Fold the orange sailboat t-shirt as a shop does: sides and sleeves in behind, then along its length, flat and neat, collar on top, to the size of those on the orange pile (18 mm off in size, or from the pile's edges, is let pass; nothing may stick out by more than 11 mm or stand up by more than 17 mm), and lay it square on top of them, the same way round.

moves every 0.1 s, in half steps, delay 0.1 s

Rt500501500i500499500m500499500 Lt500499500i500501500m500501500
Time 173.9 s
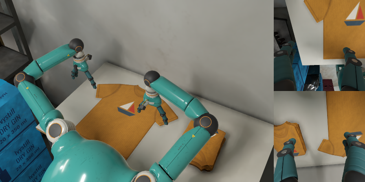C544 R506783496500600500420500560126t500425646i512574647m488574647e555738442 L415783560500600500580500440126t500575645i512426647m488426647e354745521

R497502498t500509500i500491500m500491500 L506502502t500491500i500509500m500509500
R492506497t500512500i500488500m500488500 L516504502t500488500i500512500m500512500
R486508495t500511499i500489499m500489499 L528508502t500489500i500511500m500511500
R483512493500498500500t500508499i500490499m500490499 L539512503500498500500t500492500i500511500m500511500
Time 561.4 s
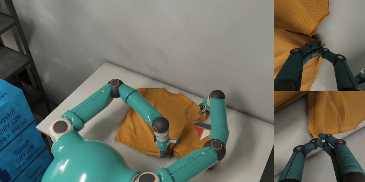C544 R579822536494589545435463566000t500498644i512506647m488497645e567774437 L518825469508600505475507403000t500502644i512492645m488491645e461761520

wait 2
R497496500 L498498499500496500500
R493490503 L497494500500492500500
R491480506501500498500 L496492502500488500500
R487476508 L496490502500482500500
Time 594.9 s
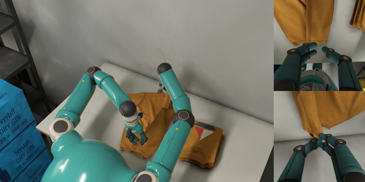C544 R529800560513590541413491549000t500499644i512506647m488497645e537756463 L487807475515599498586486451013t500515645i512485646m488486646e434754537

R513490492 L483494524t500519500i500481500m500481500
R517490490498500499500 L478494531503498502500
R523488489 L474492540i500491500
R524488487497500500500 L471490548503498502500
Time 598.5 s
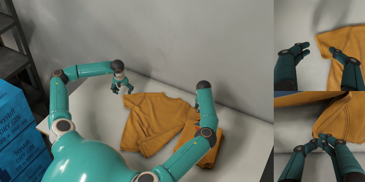C544 R576821535513597522413500549000t500499644i512505647m488497645e559767448 L465815570504598520598500480052t500535645i512466646m488466646e389761542

R504510498t500491499i500506498m500514500 L505512503496490499500
R504512498t500475502i500521500m500526502 L507516505493488500500t500497500
R504514498t500473502i500524500m500522502 L507520505493486500500t500489497i500509498m500509498
R506514499t500477502i500519501m500521502 L505520506493484500500t500496500i500503500m500503500
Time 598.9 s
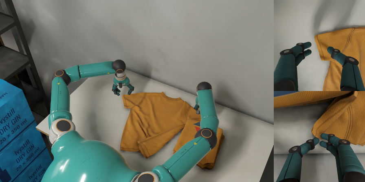C544 R577823534513597522413501549013t500485645i512516646m488513646e559768447 L466818570502599516599500488042t500530645i512471646m488471646e391762543

R504510498t500490500i500508500 L507518505494484501500t500501501i500499501m500500501
R503508500t500497500i500502500 L507518505494486501500i500497501m500497501
R503504500m500502500 L505520506493486500500
Rt500501500 L505520506493486500500
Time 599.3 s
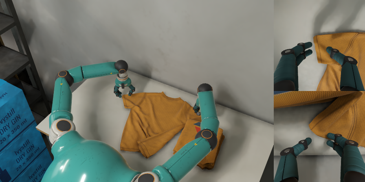C544 R578826534513597522413500549041t500470645i512528647m488528647e559770447 L467822571500599511600500501039t500528646i512473647m488473647e395765544

L507520505493484500500
L505518503494486501500
L505514503494490501500
L502508504497492500500
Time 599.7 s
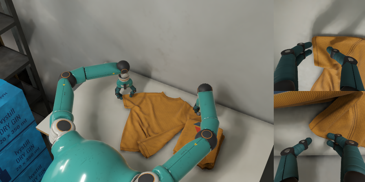C544 R578826534513597522413500549040t500471645i512528647m488528647e559770447 L468826572499600507600500510039t500528646i512472647m488472647e397767544

L502504501
hold
hold
hold
R500494500 L502500501498500499500
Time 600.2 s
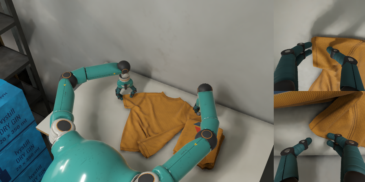C544 R578826534513597522413501549040t500471645i512528647m488528647e559770447 L468827572499600506599501513039t500529646i512472647m488472647e398767544

R500488500 L505502503
R498480499 L508504503498500499500
R498476499 L509504501498500499500
R496470499e500478497 L506504502498500499500
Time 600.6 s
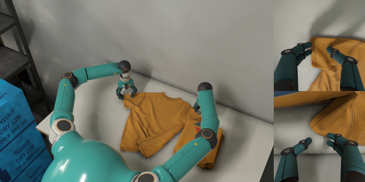C544 R577822534513597523413500549040t500471645i512528647m488528647e559768447 L470827573500600504599500513039t500528646i512472647m488472647e400768544

R494466498499500502500 L504506501497500500500
R491462496 L502506501
R489462495 L500506500
R486460495 L500508500
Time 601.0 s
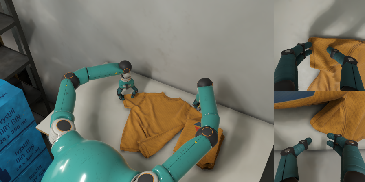C544 R576815533513597522413500549040t500471645i512528647m488528647e559764447 L470828573499600503599500513039t500529646i512472647m488472647e401769544

R483460493499500502500 L500508500
R475460487498498503500 L500506500
R469462485 L500506500
R478476489497498500500 Lt500501500
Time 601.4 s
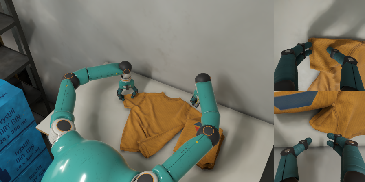C544 R570805531511597522413499549040t500471645i512528647m488528647e560759444 L471829573500600503599500513039t500528646i512472647m488472646e401769544

Li500499500
hold
hold
Lt500502500
hold
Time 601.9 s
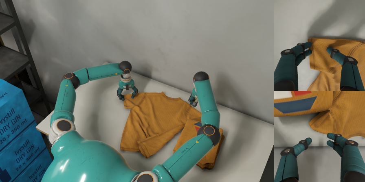C544 R569804530511597521412500548040t500471645i512528647m488528647e560758444 L471829573500600503599500513039t500529645i512472646m488472646e401769544

R489492495 Lt500495500i500505500m500504500
R467476484499498502500 Lt500495500
R450470477496498502500e509478484 L498506499m500504500
R444476472496498502500e506478487 Lt500495500i500505500m500504500
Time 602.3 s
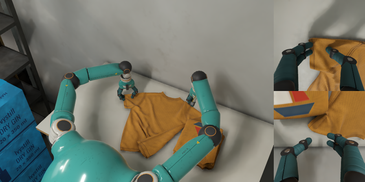C544 R565801528510597520412499547040t500471645i512528647m488528647e561757443 L471829573500600503599500513033t500525645i512476646m488475646e401769544

R442486474496496502500e507486483 Lt500495500i500505500m500504500
R440492474497494505500 L500506500m500504500
R439500472497494505500 Lt500495500i500505500m500504500
R432500471495492507500 Li500505500
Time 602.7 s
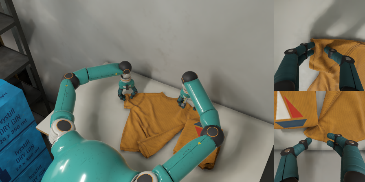C544 R552798522508598518411499545040t500471645i512528647m488528647e563754440 L471829573500600503599500513024t500521645i512480646m488479646e401769544

R426500470495492507500 L498506499500500500500t500496500m500504500
R423500470497492505500 Lt500496500i500505500
R420500468497492505500 Lt500496500i500504500m500503501
R420500468495492507500e495492504 Lt500496500i500504500m500503501
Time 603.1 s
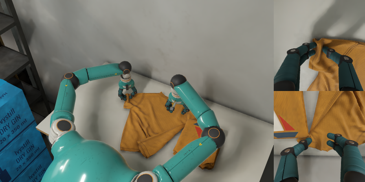C544 R533798514503599516408496539040t500471645i512528647m488528647e563754439 L471829573500600503599499513014t500516645i512486646m488483646e400769544

R420500468495492507500e493490507 Lt500496500i500505500m500504500e500496500
R420500468495492507500e491492509 Lt500496500m500504500
R422500469495490507500e489494512 Lt500496500i500505500m500504500
R426500470497490505500e488502516 L499506502t500496500i500505500m500504500
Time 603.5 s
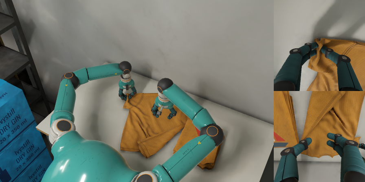C544 R517798508498599513406493534040t500471645i512528647m488528647e562752440 L471829573500600503599500513006t500512645i512490646m488487646e400768544

R432500471497492505500e490502515 Lt500496500i500505500
R435500474497492505500e486496517 Lt500495500i500505500m500504501
R440506474495492504500 Lt500495500i500506500
R441508476496492502500 Lt500500499i500507499m500505500
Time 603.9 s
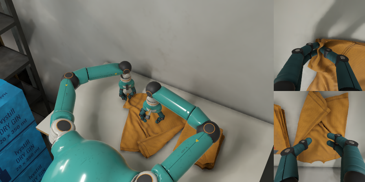C544 R501798501494599510404491527040t500471645i512528647m488528647e558752445 L471829573500600503599500513000t500509646i512493648m488490647e400768544

R443514477496492502500 Lt500500499i500502499m500506500
R443518477496492502500 Lm500506499
R445524478496494502500 Lm500506500
R447528477496492502500 Li500503499m500502499
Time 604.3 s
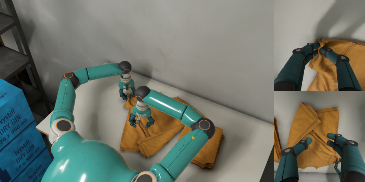C544 R490801496493599508403491522040t500471645i512528647m488528647e555753449 L470829573500600503599500513000t500511646i512494647m488494647e400768544

R449532479496492502500 Lt500488494i500511495m500509495
R451534480496492502500e479512522 Lt500477487i500519490m500517490
R453536479496492502500e481514521 Lt500470481i500525486m500523487
R457536482496492502500e481518521
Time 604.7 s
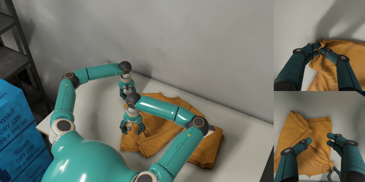C544 R478808491491599504402490517040t500471645i512528647m488528647e550755454 L471829573500600503599500513000t500509645i512496646m488496646e400768544

R463534483498494503500e480514518 Lt500472483i500523487
R469530485498496503500e485516514
R475522490499496502500
R483518493
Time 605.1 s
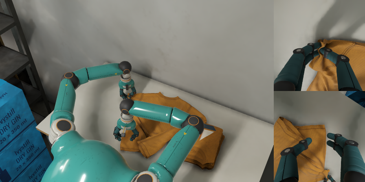C544 R471815488489599502401489513040t500471645i512528647m488528647e546759458 L471829573500600503599500513000t500509645i512497646m488496646e400768544

R491512496498498499500
hold
hold
hold
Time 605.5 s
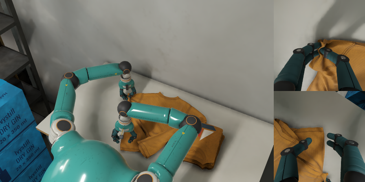C544 R469817487490599501401490512040t500471645i512528647m488528647e544760460 L471829573500600503599500513000t500509645i512497646m488496646e400768544

hold
R499504502500498500500
R496510502500496500500
R494516501500494497500
R493518503499492494500
R493520503500490493500
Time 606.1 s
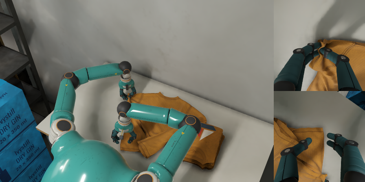C544 R468819487491600501401490509040t500471645i512528647m488528647e543761460 L471829573500600503599500513000t500509645i512497646m488496646e400768544

R494522501500490493500
R496520502499490494500
R496520502501490496500
R497518500501494496500
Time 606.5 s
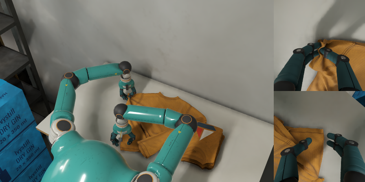C544 R467824488496600500400496501040t500471645i512528647m488528647e539763463 L471829573500600503599500513000t500509645i512497646m488496646e400768544

R499516502500496497500
R499514502500498497500
R500514500
R500512500
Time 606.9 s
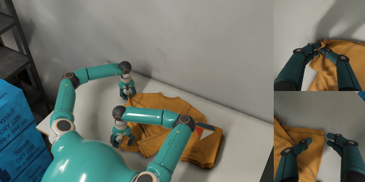C544 R467828488499600500400499498040t500471645i512528647m488528647e538765464 L471829573500600503599500513000t500509645i512497646m488496646e400768544

R500512500
R500508500501500498500
R500504500
R500504500
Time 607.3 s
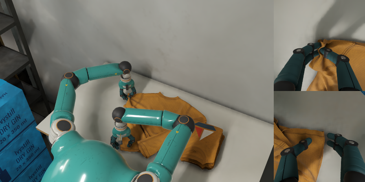C544 R467829488499600500400499498040t500471645i512528647m488528647e538765464 L471829573500600503599500513000t500509645i512497646m488496646e400768544

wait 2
Rt500504500i500495500m500495500
hold
Rt500504500i500495500m500495500
Rt500504500i500495500m500495500
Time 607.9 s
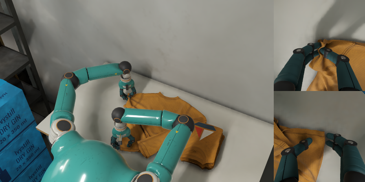C544 R467829487500600501400500498035t500473645i512525647m488525647e538765464 L471829573500600503599500513000t500509645i512497646m488496646e400768544

Rt500504500i500495500m500495500
Rt500504500i500495500m500495500
Rt500504500i500495500m500495500
Rt500504501i500495500m500495500
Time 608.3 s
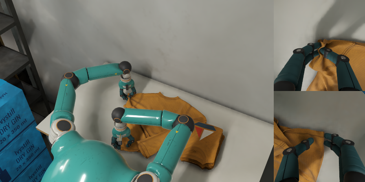C544 R467829487500600501400500498026t500477645i512520647m488519647e538765464 L471829573500600503599500513000t500509645i512497646m488496646e400768544

Rt500504501i500495500m500495500
Rt500504500i500495500m500495500
Rt500505500i500495500m500495500
Rt500505500i500495500m500495500
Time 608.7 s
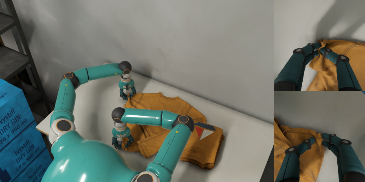C544 R467829487500600501400500498015t500481645i512513647m488513647e538765464 L470829573500600503599500513000t500509645i512497646m488496646e400768544

Rt500505500i500495500m500494500
Rt500505500i500495500m500494500
Rt500505500i500495500m500494500
Rt500505500i500495500m500494500
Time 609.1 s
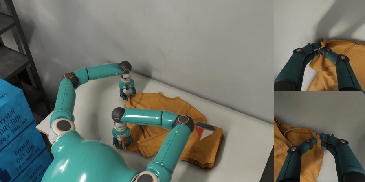C544 R467829487500600501400500498005t500486645i512509647m488508647e538765464 L470829573500600503599500513000t500509645i512497646m488496646e400768544

Rt500505500i500494499m500494499
Rt500499500i500494499
Rt500511495i500490496m500490495
Rt500522488i500483491m500482490
Rt500531482i500477486m500476486
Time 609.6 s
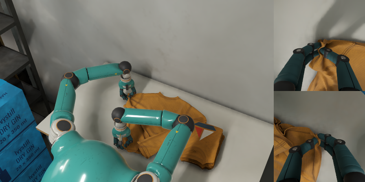C544 R467829487500600501400500498000t500489645i512504647m488502647e538765464 L470829573500600503599500513000t500509645i512497646m488496646e400768544

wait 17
R499500502 L500502500
R499494502499502502500 L500496503502502501500
R497488500499504502500 L500490503504502501500
R497482500499506502500 L503482502504502501500
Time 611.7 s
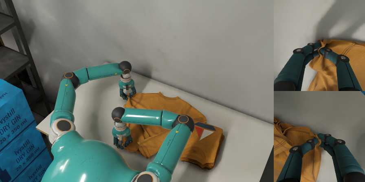C544 R466829488499600500400499499000t500490645i512503647m488501646e538765464 L471829573500600504599500512000t500509645i512497646m488496646e400768544

R497476500499508502500 L503476502504504501500
R499472502500508503500 L504472505507504500500
R499466502500508503500 L505468506509504501500
R498462499499508502500 L505462506509504501500
